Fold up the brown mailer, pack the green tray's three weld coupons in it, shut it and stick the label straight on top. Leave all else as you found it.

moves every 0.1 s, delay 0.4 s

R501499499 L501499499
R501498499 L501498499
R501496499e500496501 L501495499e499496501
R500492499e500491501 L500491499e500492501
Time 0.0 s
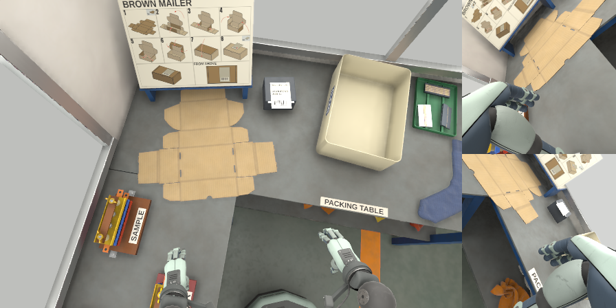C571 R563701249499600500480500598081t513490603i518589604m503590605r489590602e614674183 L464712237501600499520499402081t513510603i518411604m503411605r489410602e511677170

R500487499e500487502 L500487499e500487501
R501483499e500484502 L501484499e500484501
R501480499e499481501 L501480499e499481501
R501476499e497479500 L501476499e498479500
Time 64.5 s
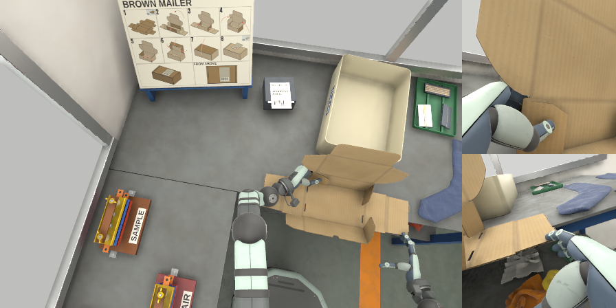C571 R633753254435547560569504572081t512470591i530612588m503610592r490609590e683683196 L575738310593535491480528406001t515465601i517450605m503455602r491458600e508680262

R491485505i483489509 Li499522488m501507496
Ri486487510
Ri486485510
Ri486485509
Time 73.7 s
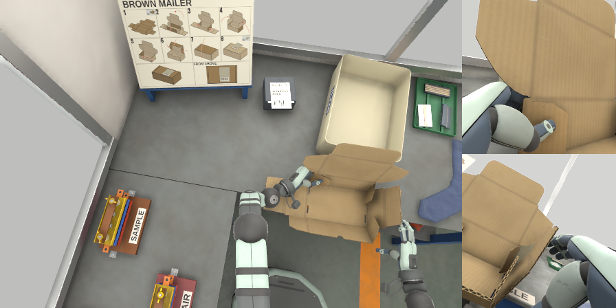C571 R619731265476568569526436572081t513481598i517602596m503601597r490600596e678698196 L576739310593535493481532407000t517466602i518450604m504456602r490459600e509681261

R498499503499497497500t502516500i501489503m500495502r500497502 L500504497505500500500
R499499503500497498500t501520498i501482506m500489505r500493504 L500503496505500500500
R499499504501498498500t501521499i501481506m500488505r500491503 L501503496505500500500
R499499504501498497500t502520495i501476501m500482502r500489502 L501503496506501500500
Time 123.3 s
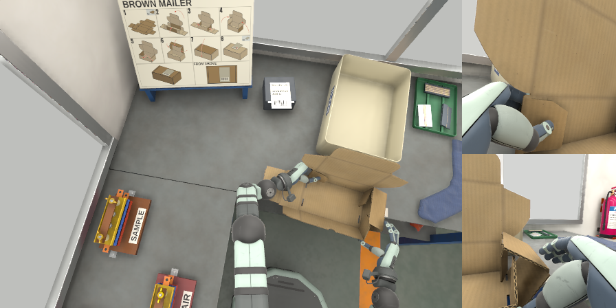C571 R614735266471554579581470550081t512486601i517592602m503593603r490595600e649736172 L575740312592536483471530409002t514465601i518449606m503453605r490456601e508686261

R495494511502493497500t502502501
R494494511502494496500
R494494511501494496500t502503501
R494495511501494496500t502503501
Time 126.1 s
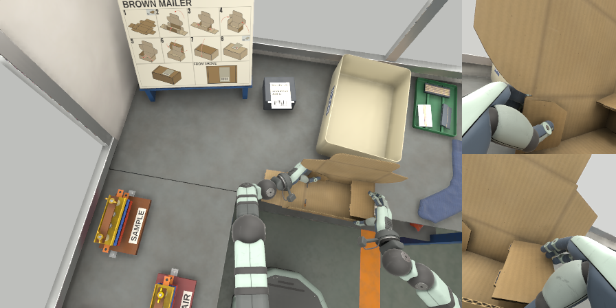C571 R607731284477588542547472584081t513484601i517594602m504594603r489594600e658724196 L575740313592536483471530409002t514465602i518449606m503453605r490456601e508686261

R497501502491498489500t499503501r501500500
R495502503489495489500m499498501e479504514
R494504504488493491500e476507510
R495504503490492495500t499503501e476508506
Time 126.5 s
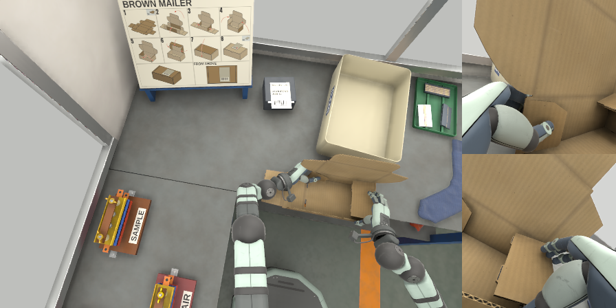C571 R607731284495595530543475587081t514484601i517594602m503595603r489594600e649728201 L575740313592536483471530409002t514466602i518449606m503453605r490456601e508686261

R497504502493494498500m500498500e484506501
Rm501499500e492503501
Rt501503501
hold
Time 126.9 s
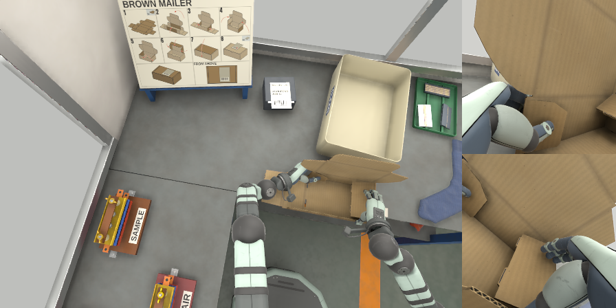C571 R605733285504599516532483593081t512485601i517594602m503594603r490595599e640730205 L575740313592536483471530409002t514466602i518449606m503453605r490456601e508686261

hold
R499503499500498501500r499500500
R499505499500495501500
R499508499501492500500t502502501
R498511499502492499500
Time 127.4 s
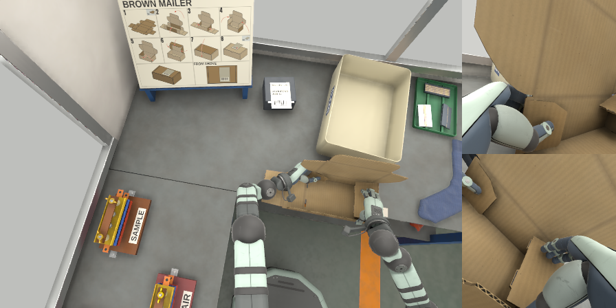C571 R605733285505599514530485594081t512485601i517594602m503595603r490594600e638731206 L575740313592536483471530409002t514466602i518449606m503453605r490456601e508686261

R499509499502494500500m500498501
Rt499500500i500496502m500496502r500496502
Ri500494503m500494503r501494503
Rt499500500
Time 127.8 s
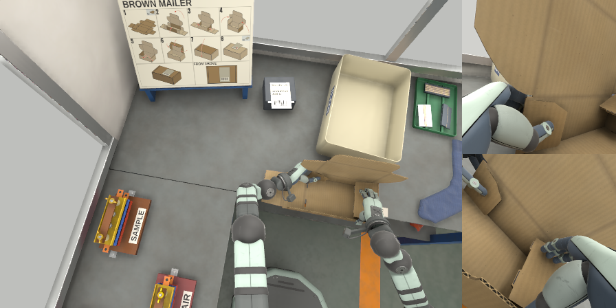C571 R604735285504598517521483596081t513485601i517594602m503595603r489596599e638733202 L575740313592536483471530409002t514466602i518449606m503453605r490456601e508686261

Rt499506502m500497500r500492503
Rt499509503r500492502
Rt499509503i500498501m500496501r500491502
R501505499m500497501
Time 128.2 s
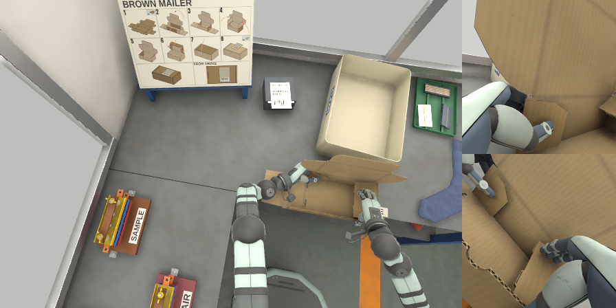C571 R604735285504598519518481596081t513484600i517590604m503594604r489595600e639733201 L575740313592536483471530409002t514466602i518449606m503453605r490456601e508686261

Rt500506502i500498501r500491502
Rm500497501
Rr499491502
Ri500499500
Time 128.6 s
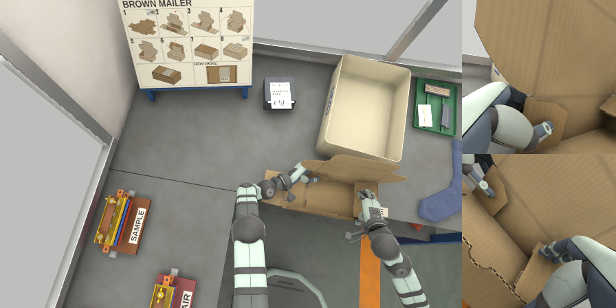C571 R604735286504598519518481596081t513489602i517587605m503592604r490594600e639733201 L575740313592536483471530409002t514466602i518449606m503453605r490456601e508686261

Rt500509503i500495501m500491502r499491502
Rt500511503i500495500m500491501r499487502
R501506498500500500500t500512503i500497500m500491501
R502507497503497500500t500511502
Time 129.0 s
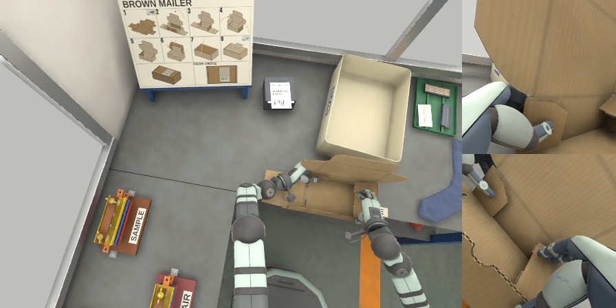C571 R604735286504598519518481596081t513491603i517584606m503592604r490592600e639733201 L575740313592536483471530409002t514466602i518449606m503453605r490456601e508686261

R504507496506495500500t500506502i500504499m499496501
R504507495508494500500t500503501i500506499
R504506496506495500500t499501500i501507498m500499500
R503504498503497500500t499501500i501506498
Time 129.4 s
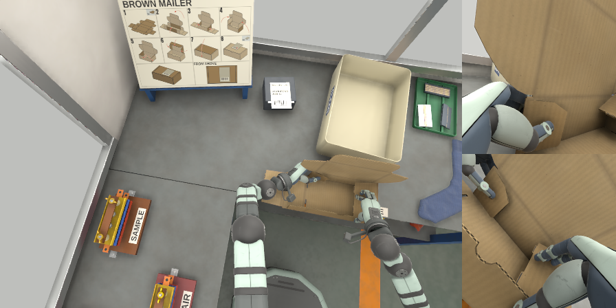C571 R604735285504598521516479596074t513494605i517575608m504586605r490588600e641733199 L575740313592536483471530409002t514466602i518449606m503453605r490456601e508686261

Rt499500500
R501503499i500505498m500501500
R501503499499501501500
Rt499501500
